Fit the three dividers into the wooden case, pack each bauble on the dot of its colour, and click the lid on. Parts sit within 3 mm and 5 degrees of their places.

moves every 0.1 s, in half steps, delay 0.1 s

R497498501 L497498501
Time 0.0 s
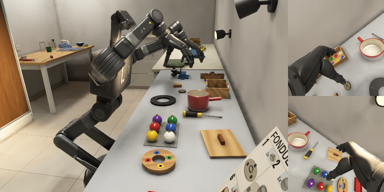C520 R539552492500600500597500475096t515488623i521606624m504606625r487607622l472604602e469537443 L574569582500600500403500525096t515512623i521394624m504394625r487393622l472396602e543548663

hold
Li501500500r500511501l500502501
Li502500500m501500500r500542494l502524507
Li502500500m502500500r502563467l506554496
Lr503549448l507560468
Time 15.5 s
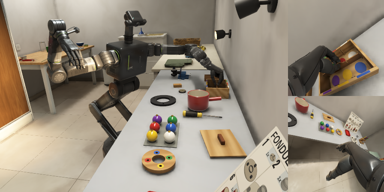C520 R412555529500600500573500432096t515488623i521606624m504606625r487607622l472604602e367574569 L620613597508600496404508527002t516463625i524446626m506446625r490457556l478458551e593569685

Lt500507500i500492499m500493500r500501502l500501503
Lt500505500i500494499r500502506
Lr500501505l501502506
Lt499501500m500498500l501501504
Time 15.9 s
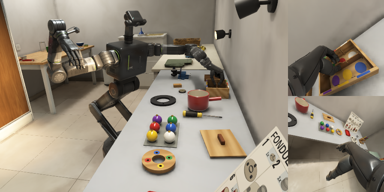C520 R412555529500600500573500432096t515488623i521606624m504606625r487607622l472604602e367574569 L620612597508600496404508527013t516468624i524439625m506439625r490458559l478459553e593569685

L499496502r500500502l500500503
L499494502r500500502l500500502
L499488502r500500502
L501482503r500500502l501500502
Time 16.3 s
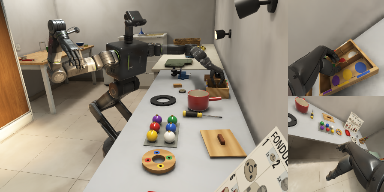C520 R412555529500600500573500432096t515488623i521606624m504606625r487607622l472604602e367574569 L620612597508600496404508527016t515469624i524437625m506438625r490459563l478460558e593569685

L500472504
L500460504
L501448512500508500500r500501501e501472516
L505440527501518498500l500501500
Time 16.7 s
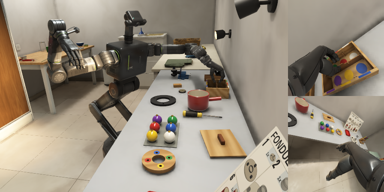C520 R412555529500600500573500432096t515488623i521606624m504606625r487607622l472604602e367574569 L620606597507600496404508527016t515469624i524437625m506438625r490459565l479460559e593566686

L509448545501530498500r500501501
L510468554502536501500
L511484559502540501500
L511494559502540501500
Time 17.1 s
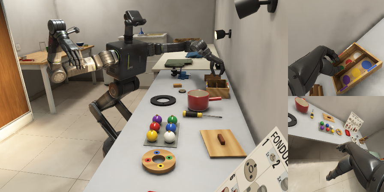C520 R412555529500600500573500432096t515488623i521606624m504606625r487607622l472604602e367573569 L621598603507600495410509542016t515469624i524437625m506438625r490460566l479461559e593563695

L511498559504540502500
L510500558504540502500
L510498558504540502500
L511500559502542501500
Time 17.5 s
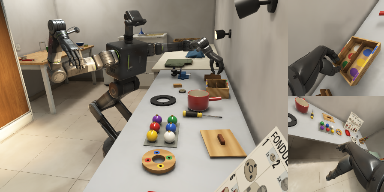C520 R412555529500600500573500432096t515488623i521606624m504606625r487607622l472604602e367573570 L623598616505600496427507568016t515469624i524437625m506438625r490460566l479461559e591565714

L512500557502540501500
L511500559502540501500
L511498559504540502500
L512498557504540502500
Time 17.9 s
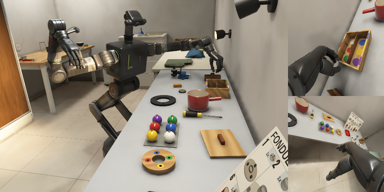C520 R412555529500600500573500432096t515488623i521606624m504606625r487607622l472604602e367573570 L625598627504600496448505585016t515469624i524437625m506438625r490460566l479461559e588566724

L510498556502542501500
L510500556502542501500
L510498556502542501500
L510500556504540502500
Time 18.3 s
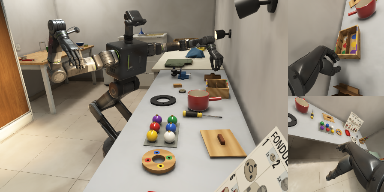C520 R412555529500600500573500432096t515488623i521606624m504606625r487607622l472604602e367573570 L627598638502600497473504596016t515469624i524437625m506438625r490460566l479461559e585566730

L510500556504540502500e493492514
L512500557504540500500e496494509
L510498556503540499500
L510498554502540501500
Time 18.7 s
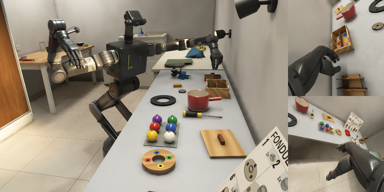C520 R412555529500600500573500432096t515488623i521606624m504606625r487607622l472604602e367573569 L629598647501600498496502600016t515469624i524437625m506438625r490460566l479461559e585566732

L509498546502534501500
L508498537502528501500
L505500527502518501500
L503500512502510501500
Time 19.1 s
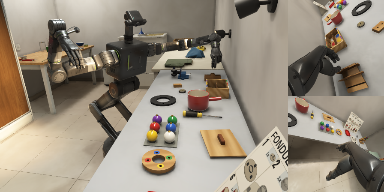C520 R412555529500600500573500432096t515488623i521606624m504606625r487607622l472604602e367573569 L631598658500600499521501598016t515469624i524437625m506438625r490460566l479461559e585566732

hold
hold
hold
hold
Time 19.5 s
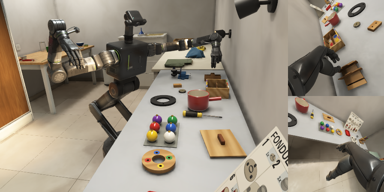C520 R412555529500600500573500432096t515488623i521606624m504606625r487607622l472604602e367573569 L631598658500600500523500597016t515469624i524437625m506438625r490460566l479461559e585566731

hold
hold
L498500499
hold
L500500500
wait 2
L501524498
L501546498
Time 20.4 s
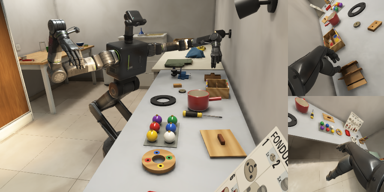C520 R412555529500600500573500432096t515488623i521606624m504606625r487607622l472604602e367573569 L631598658500600500523500597016t515469624i524437625m506438625r490460566l479461559e585566731

L502550501
L502536501
L500536500
L500542500
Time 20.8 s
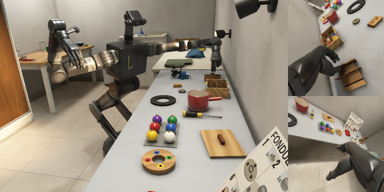C520 R412555529500600500573500432096t515488623i521606624m504606625r487607622l472604602e367573569 L631607658500600500523500597016t515469624i524437625m506438625r490460566l479461559e584569732

L499536502
L500526500
L500512500
hold
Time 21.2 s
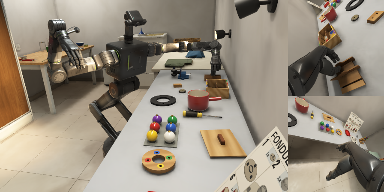C520 R412555529500600500573500432096t515488623i521606624m504606625r487607622l472604602e367573569 L631613658500600500523500597016t515469624i524437625m506438625r490460566l479461559e584570733

hold
Lt500497500i500503500m500503500
Lt500495500i500505500m500505500
Lt500495500i500505500m500505500
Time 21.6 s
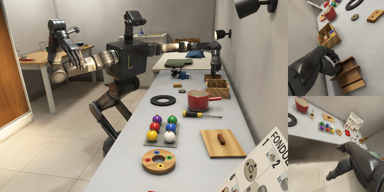C520 R412555529500600500573500432096t515488623i521606624m504606625r487607622l472604602e367573569 L631614658500600500523500597011t515466625i524440625m506440625r490460566l479461559e584570733

Lt500495500i500505500m500505500
Lt500495500i500505500m500505500
Lt500495500i500506500m500505500
L500498500t500495500i500505500m500505500
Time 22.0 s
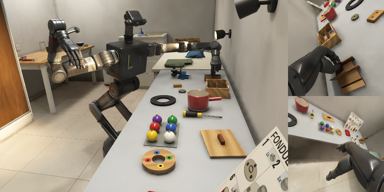C520 R412555529500600500573500432096t515488623i521606624m504606625r487607622l472604602e367573569 L631614658500600500523500597001t515462625i524445626m506445626r490460566l479461559e584570733

L500488500t501494498i499502499m500502499
L500476500t501488495i498504497m499503497r500500497l501499498
L500460500t502484494i498506497m499505496
L500448500t502486494m499506496r500500497l501499497
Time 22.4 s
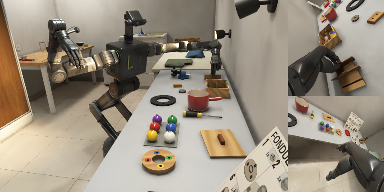C520 R412555529500600500573500432096t515488623i521606624m504606625r487607622l472604602e367573569 L631611658500600500523500597000t515460624i524446625m506446625r490460564l479461558e584570732

L498424499i498508497m500508497r500500497e503478495
L496408494r500500497l500500498e506474487
L489406468r500500497l500500498e514472471
L481418439
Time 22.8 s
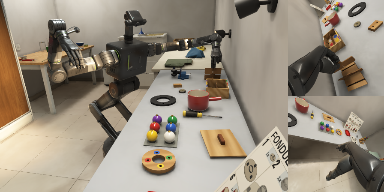C520 R412555529500600500573500432096t515488623i521606624m504606625r487607622l472604602e367573569 L631596657500600500523500597000t515460624i523447625m507447625r490460561l479460555e585566731

L470446410r500499497l500499498
L466474392
L463496384t501486495r500499498l500499498
L463498384500502500500
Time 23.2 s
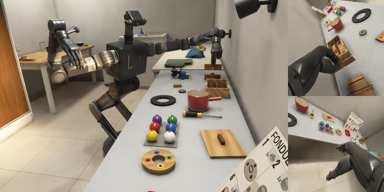C520 R412555529500600500573500432096t515488623i521606624m504606625r487607622l472604602e367574569 L624587637500600500523500597000t515460624i523447625m507447625r490459558l478459553e590563718

L462500386e517490424
L462498386r500499499l500499499e513486422
L462498386
L462500386
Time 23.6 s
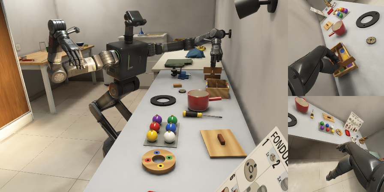C520 R412555529500600500573500432096t515488623i521606624m504606625r487607622l472604602e367574569 L617587617500600501524499597000t515460624i523447625m507447625r490458557l478458551e592561706

L465498389498502499500i499506498r499499499
L466502397
L473512422
L483524452
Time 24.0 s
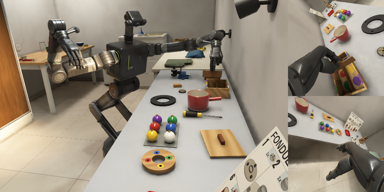C520 R412555529500600500573500432096t515488623i521606624m504606625r487607622l472604602e367574569 L610588594500600501525499597000t515460624i524447625m507447625r490457556l478458551e593561685

L494520481
hold
L499500502
hold
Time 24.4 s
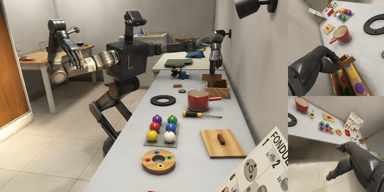C520 R412555529500600500573500432096t515488623i521606624m504606625r487607622l472604602e367574569 L609591591500600500525500597000t515460624i524447625m507447625r489457556l478458551e592562684

hold
L516502499496502500500e499498497
L533506496491502500500
L543510494488502501500
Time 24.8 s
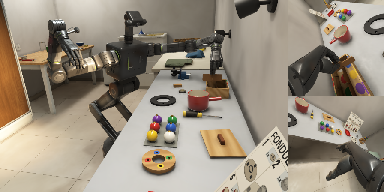C520 R412555529500600500573500432096t515488623i521606624m504606625r487607622l472604602e367574569 L611591590500600499526501597000t515460624i524447625m507447625r489457556l478458551e592562683

L540512495490502502500
L530510497493500501500
L518508500496500500500
L506510501
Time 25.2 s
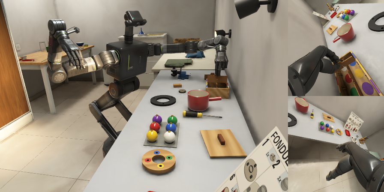C520 R412555529500600500573500432096t515488623i521606624m504606625r487607622l472604602e367574569 L618594589499600493526507596000t515460624i524447625m507447625r489457556l478458551e592564681

L501512503
L499516502
L501518503
L501518503
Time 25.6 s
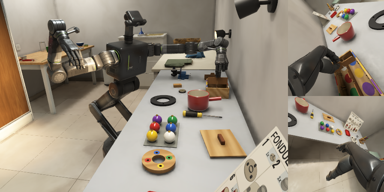C520 R412555529500600500573500432096t515488623i521606624m504606625r487607622l472604602e367574569 L618597589499600492527508596000t515460624i524447625m507447625r489457556l478458551e592566681

L500516504
L500516504
L501518503m499508496r500499500
L501520503
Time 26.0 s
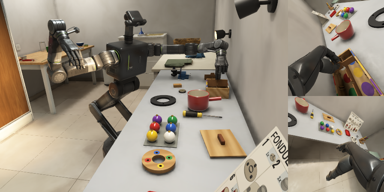C520 R412555529500600500573500432096t515488623i521606624m504606625r487607622l472604602e367574569 L618600589499600492527508596000t515460624i524447625m507447625r489457556l478458551e592568682

L499520502
hold
L501504503
hold
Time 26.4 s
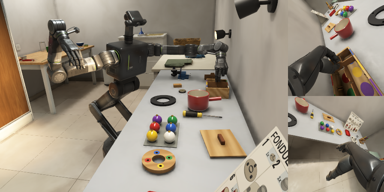C520 R412555529500600500573500432096t515488623i521606624m504606625r487607622l472604602e367574569 L618604589499600492527508596000t515460624i524447625m507447625r490457556l478458551e592570682

hold
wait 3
L500496504
hold
hold
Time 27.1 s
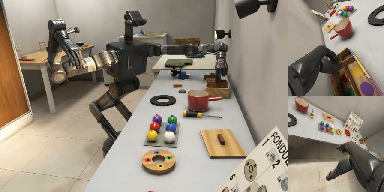C520 R412555529500600500573500432096t515488623i521606624m504606625r487607622l472604602e367574569 L618604589499600492527508596000t515460624i524447625m507447625r490457556l478458551e592570682

hold
L500514504
L500530504
L501538503e498516504
L499532502e498510504
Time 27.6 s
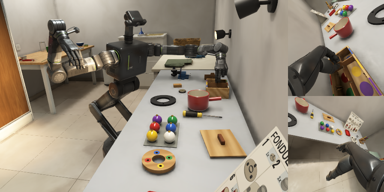C520 R412555529500600500573500432096t515488623i521606624m504606625r487607622l472604602e367574569 L618608589499600492527507596000t515460624i524447625m507447625r490457556l478458551e592572682

L499526502t502486496e498508504
L499520502
L501510503
hold
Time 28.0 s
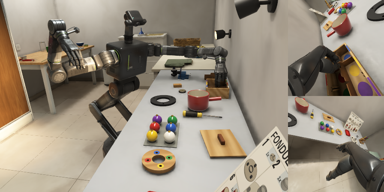C520 R412555529500600500573500432096t515488623i521606624m504606625r487607622l472604602e367573569 L618613589499600492527508596000t515460625i524446626m507447625r490457556l478458551e592573683

hold
hold
Lt501493498i499503499m499504498
Lt500499500i500501500m500501500
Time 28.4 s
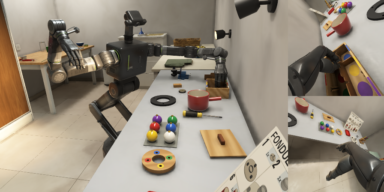C520 R412555529500600500573500432096t515488623i521606624m504606625r487607622l472604602e367573569 L618613589499600492527508596000t515460625i524446626m507447625r490457556l478458551e592573683

L499496502t500501500i500499500m500499500
Lt500501500i500498500m500498500
Lt500502499m500498499
Lt500503500i500497500m500497500
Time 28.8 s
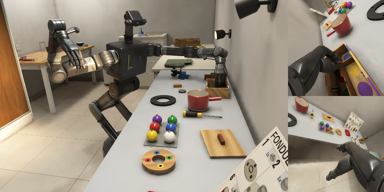C520 R412555529500600500573500432096t515488623i521606624m504606625r487607622l472604602e367573569 L618613589499600492527508596002t515461625i524445626m507445626r490457556l478458551e592573683

Lt500505500i500497500m500497500
L501498503t500505500
Lt500505500
hold
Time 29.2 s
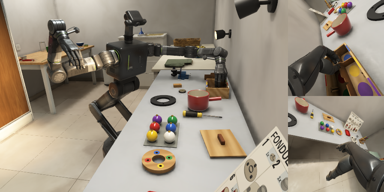C520 R412555529500600500573500432096t515488623i521606624m504606625r487607622l472604602e367573569 L618613589499600492527508596007t515463624i524441626m507442626r490457556l478458551e592573683

Lt500505501
L501496503
L499490502
L500482500
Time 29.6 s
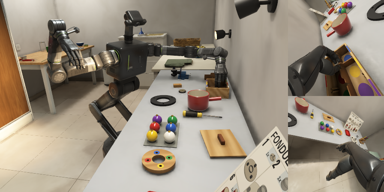C520 R412555529500600500573500432096t515488623i521606624m504606625r487607622l472604602e367573569 L618612589499600493527507596010t515467624i524441626m507442626r490457556l478458551e592573682

L499468502
L499456502t500499500m500499500r500501502l500501501
L501446516t500497500r500502503l501502503
L506438538m499500500r501503504l501502506
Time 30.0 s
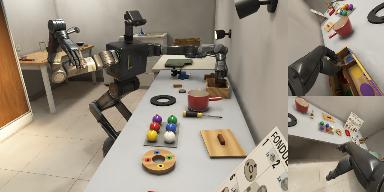C520 R412555529500600500573500432096t515488623i521606624m504606625r487607622l472604602e367573569 L618606589499600492527508596011t515468625i524441626m507441626r490458557l478459552e592571682

L513444569502498501500t500498500r500501506l500501504
L518466596l500500502e507484577
L521486612502498501500r500500504l500500502
L522498620504500500500
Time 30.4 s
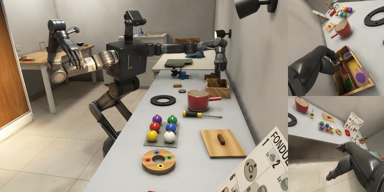C520 R412555529500600500573500432096t515488623i521606624m504606625r487607622l472604602e367574569 L621598605500600493526507596009t515465625i524441626m506441626r490459564l478460557e593567696

L521498617504500500500r500500502
L521498617504500500500l501500501
L521498617504498502500r500500501
L522498615504498500500e482494578
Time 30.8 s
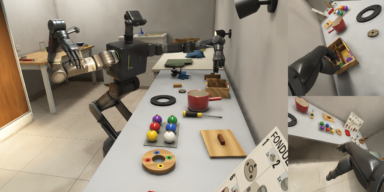C520 R412555529500600500573500432096t515488623i521606624m504606625r487607622l472604602e367574569 L625597628500600496525504597009t515465625i524441626m506441626r490459566l479460559e591568713

L523500618l500501501e479492576
L523498618504498500500
L520498614
L521500608504498500500
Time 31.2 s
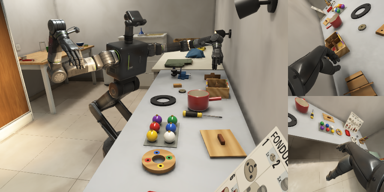C520 R412555529500600500573500432096t515488623i521606624m504606625r487607622l472604602e367574569 L629598648500600498524502597009t515465625i524441626m506441626r490460566l479461560e588567724

L518500596
L515498579
L510498552502500501500
L506498525
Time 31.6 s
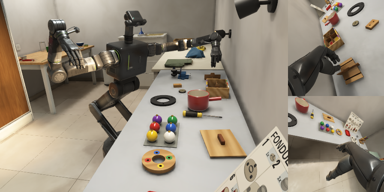C520 R412555529500600500573500432096t515488623i521606624m504606625r487607622l472604602e367574569 L633598666500600499523501597009t515465625i524441626m506441626r490460566l478461560e583567735

hold
hold
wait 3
L499500497
hold
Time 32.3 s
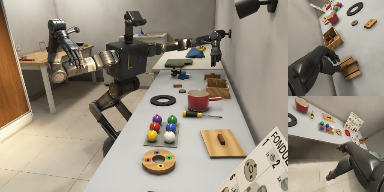C520 R412555529500600500573500432096t515488623i521606624m504606625r487607622l472604602e367574569 L633598667500600500523500597009t515465625i524441626m506441626r490460566l478461560e583567735

hold
hold
L501524498t500502500i500498500m500498500
L501546498t500503500i500496500m500496500
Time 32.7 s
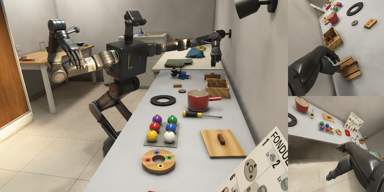C520 R412555529500600500573500432096t515488623i521606624m504606625r487607622l472604602e367574569 L633598667500600500523500597009t515465625i524441626m506441626r490460566l478461560e583567735

L500552500
L500538500
L500536500
L498540499
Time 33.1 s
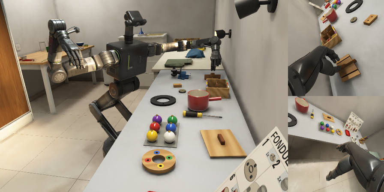C520 R412555529500600500573500432096t515488623i521606624m504606625r487607622l472604602e367574569 L633606667500600500523500597015t515468625i524438626m506438626r490460566l478461560e583569736

L500536500
L500526500
L500514500
hold
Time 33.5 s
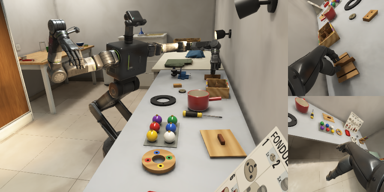C520 R412555529500600500573500432096t515488623i521606624m504606625r487607622l472604602e367574569 L633613666500600500523500597016t515468625i524437626m506438626r490460566l478461560e582570736

hold
hold
Lt500493500i500507500m500505500
hold
Lt500493500i500507500m500506500
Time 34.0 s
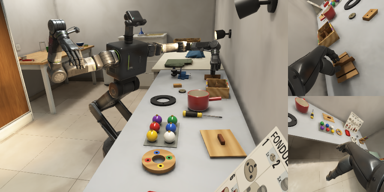C520 R412555529500600500573500432096t515488623i521606624m504606625r487607622l472604602e367574569 L633614666500600500523500597013t515467625i524439626m506439626r490460566l478461560e582570736

Lt500494499i500507499m500506499
L500492500t500495499m500506499
L500482500t500498499i499503499m500503500
L500470500t500492497i498504498m500501499r500500499l500500499e500486500
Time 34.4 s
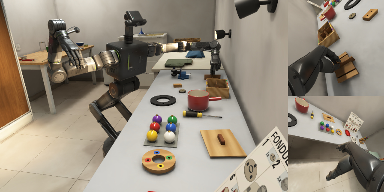C520 R412555529500600500573500432096t515488623i521606624m504606625r487607622l472604602e367574569 L633613666500600500523500597000t515461625i525447626m506446626r490460566l478461560e582570736

L500458500t501486495i498506497m500503497r500500497l501499498
L500444500t502483494i498507497m500505497l501499497
L500426500m499506497r500500497
L497412488m499507497r500500497l501500498
